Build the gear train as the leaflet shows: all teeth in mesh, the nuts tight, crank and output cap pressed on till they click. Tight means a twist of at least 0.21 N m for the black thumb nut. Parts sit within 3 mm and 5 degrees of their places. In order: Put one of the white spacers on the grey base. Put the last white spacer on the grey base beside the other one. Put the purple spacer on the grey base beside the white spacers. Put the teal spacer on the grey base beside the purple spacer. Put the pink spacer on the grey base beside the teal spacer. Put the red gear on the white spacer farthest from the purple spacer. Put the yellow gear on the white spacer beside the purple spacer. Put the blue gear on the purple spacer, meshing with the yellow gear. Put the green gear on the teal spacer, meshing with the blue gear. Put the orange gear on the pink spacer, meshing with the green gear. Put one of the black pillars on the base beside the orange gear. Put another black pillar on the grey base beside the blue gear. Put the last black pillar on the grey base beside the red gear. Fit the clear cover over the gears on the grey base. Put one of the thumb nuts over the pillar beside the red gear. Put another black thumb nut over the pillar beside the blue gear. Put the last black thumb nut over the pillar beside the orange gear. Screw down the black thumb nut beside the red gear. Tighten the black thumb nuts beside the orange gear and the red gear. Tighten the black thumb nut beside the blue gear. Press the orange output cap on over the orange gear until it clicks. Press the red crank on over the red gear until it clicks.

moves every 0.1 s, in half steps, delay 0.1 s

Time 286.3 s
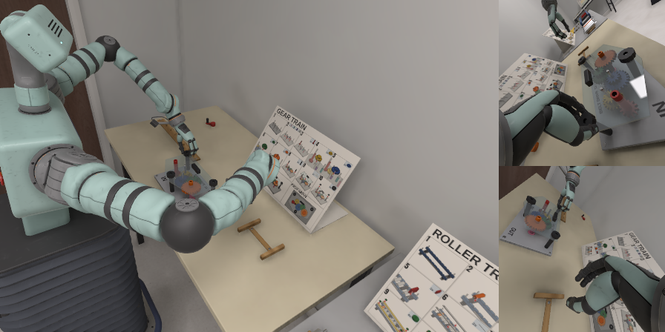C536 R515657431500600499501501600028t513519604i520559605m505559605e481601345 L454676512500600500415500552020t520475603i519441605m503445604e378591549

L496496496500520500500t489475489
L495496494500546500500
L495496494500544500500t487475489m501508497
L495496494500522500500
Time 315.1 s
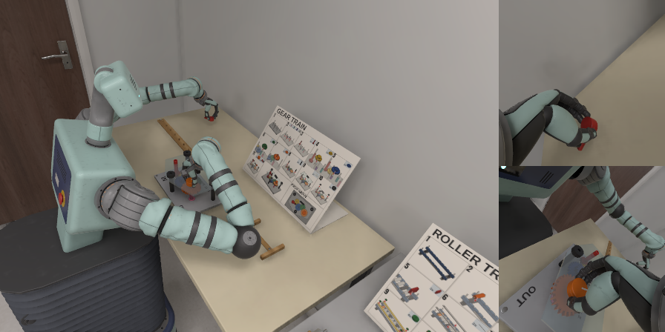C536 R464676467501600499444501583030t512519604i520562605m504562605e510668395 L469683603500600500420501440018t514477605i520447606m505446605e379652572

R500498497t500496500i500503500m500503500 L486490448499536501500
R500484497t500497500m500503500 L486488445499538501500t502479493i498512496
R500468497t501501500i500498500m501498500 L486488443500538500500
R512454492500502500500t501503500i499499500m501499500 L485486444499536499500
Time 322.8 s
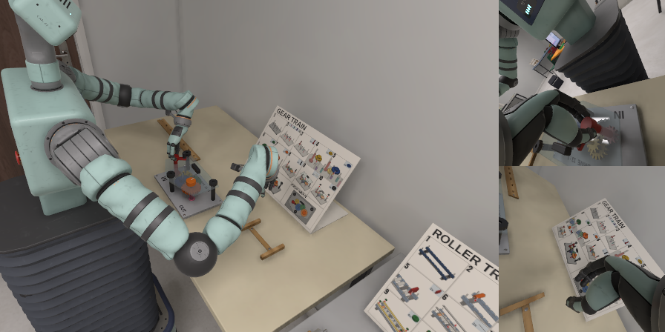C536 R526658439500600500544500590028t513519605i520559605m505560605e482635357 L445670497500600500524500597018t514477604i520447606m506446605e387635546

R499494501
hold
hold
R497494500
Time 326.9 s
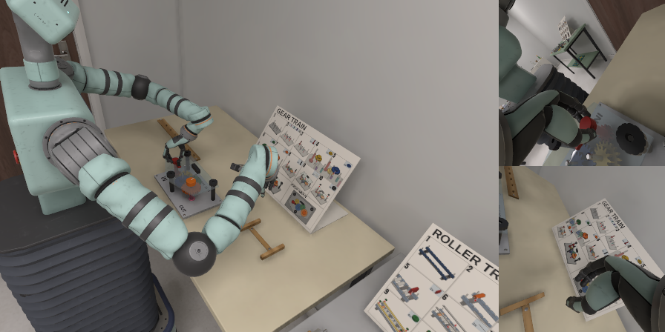C536 R526657439500600500544500590028t513519605i520559605m505560605e482635358 L445675498499600502595501530018t513477604i521448605m505446604e408622538

L497502503
L496496501
L497492500t504474491
L499490501
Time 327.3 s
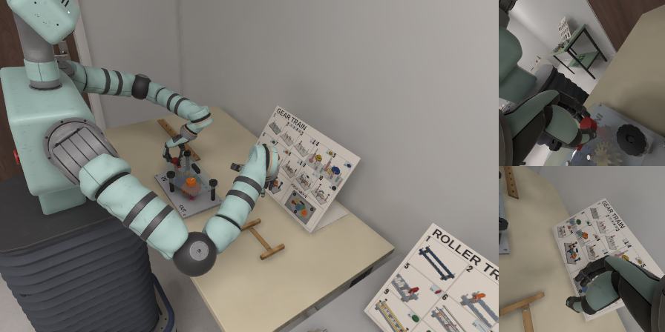C536 R526658439500600500544500590028t513519605i520559605m505560605e482635358 L444674498499600502595501530018t513477604i520448606m505446605e408621539

hold
Lt502477491
Lt502478492i498512496m500511496
Lt502479493m500510496
Li499511496
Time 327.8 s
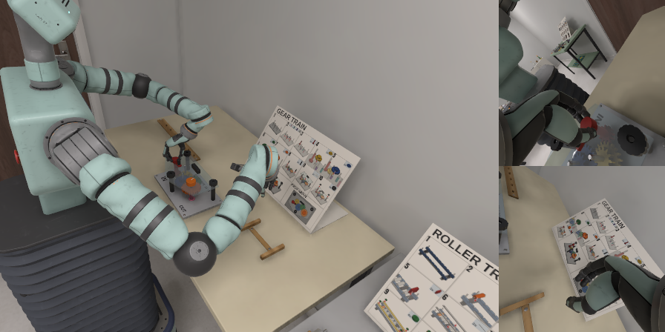C536 R526657439500600500544500590028t513519605i520559605m505560605e482634357 L444673498499600502595501530018t514477605i520447606m505446605e408621539

L497500500t501480493
L497502500
L496502501e503494500
Le505480503
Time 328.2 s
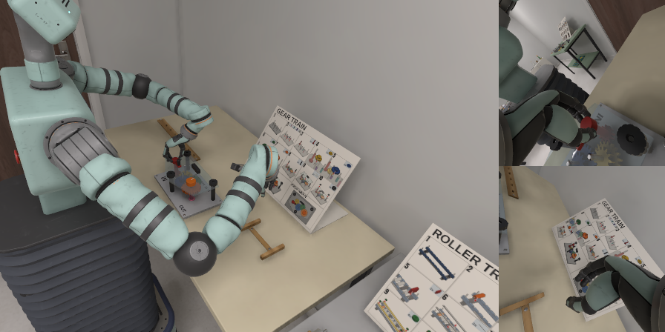C536 R526657439500600500544500590028t513519605i520559605m505560605e482634357 L444674498499600502595501530018t513477604i521448605m505446605e408620539

Lt501487497i498506498m500506498e508478503
L497500500t501498500i500501500m500501500
Lt500501500i500499500m500499500e504492499
Lt500501500i500498500m500498500
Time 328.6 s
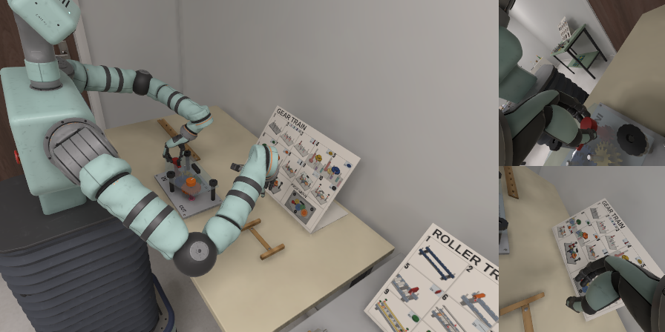C536 R526657439500600500544500590028t513519605i520559605m505560605e482634357 L444674498499600502595501530021t513479605i521447606m505445605e409617540

Lt500501500i500497500m500497500
Lt500502500i500497500m500497500
L499494501t500505500i500492500m500494500
L499478501t500504500i500494500m500496500
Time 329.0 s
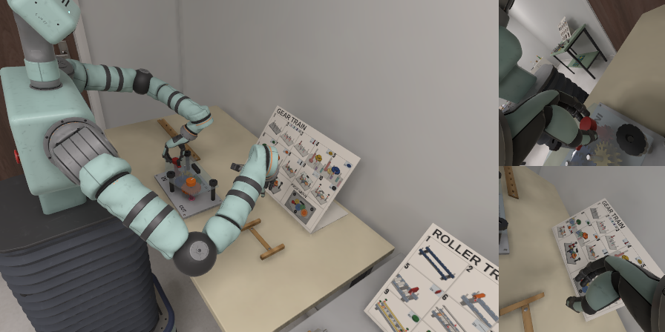C536 R526657439500600500544500590028t513519605i520559605m505560605e482634357 L445674498499600502595501530027t513482605i521443606m505442605e409616540

L496466501500498500500t500501500i499496500
L494466505499496499500
L494468511496492498500
L493462519496490498500
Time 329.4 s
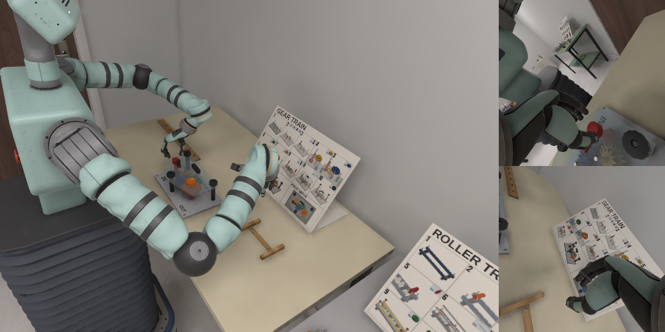C536 R526657439500600500544500590028t513519605i520559605m505560605e482634357 L444668499499600501595500532032t513483605i520439606m505439605e409613541

L488458526499486499500
L485464535500478500500
L482470540499472501500
L479470545500468500500
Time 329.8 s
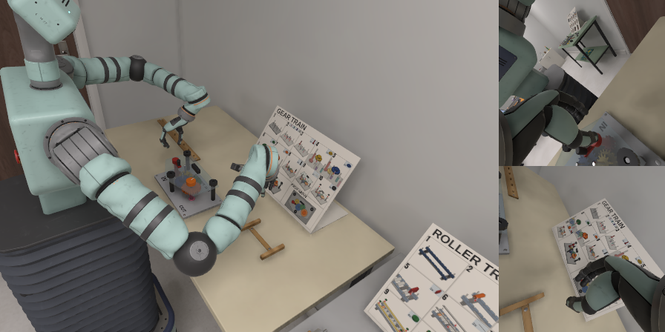C536 R526657439500600500544500590028t513519605i520559605m505560605e482634357 L441660507500600500588500548031t513483605i520439606m505439605e401606549

L478468551500468500500
L477468552500468500500
L477468552500468500500
L478466551499468501500
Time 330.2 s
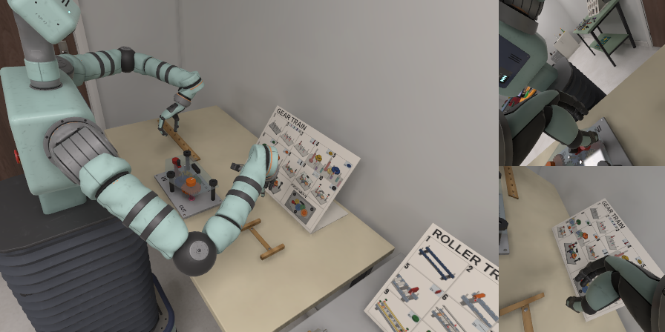C536 R526657439500600500544500590028t513519605i520559605m505560605e482634357 L437653518501600500573499569031t513483605i520439606m505439605e388601557

L479468548499470501500
L480472547500472500500e454494517
L482476540501474499500e460518512
L488484526501482499500e474516507
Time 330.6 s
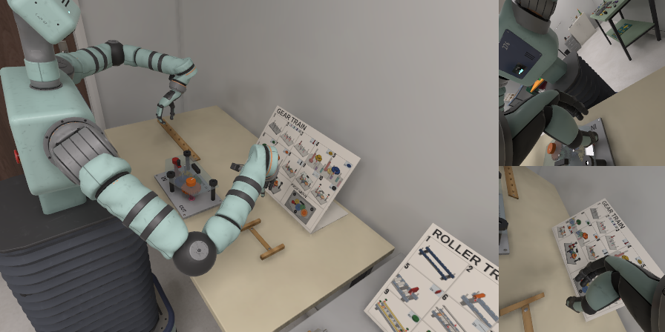C536 R526657439500600500544500590028t513519605i520559605m505560605e482635357 L433647528501600500556499583031t513483605i520439606m505439605e377600561

L492492512
L496496504501498501500
hold
hold
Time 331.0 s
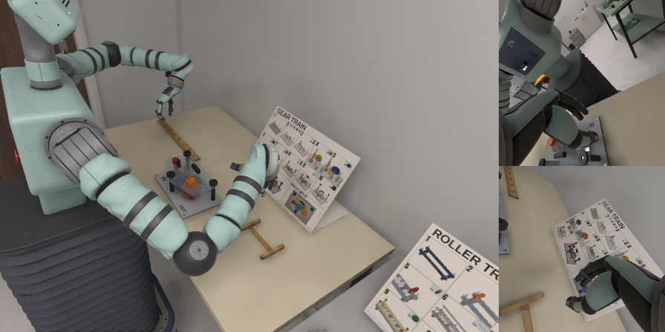C536 R526657439500600500544500590028t513519605i520559605m505560605e482635357 L432646530501600501552499585031t513483605i520439606m505439605e376600561

hold
hold
hold
hold
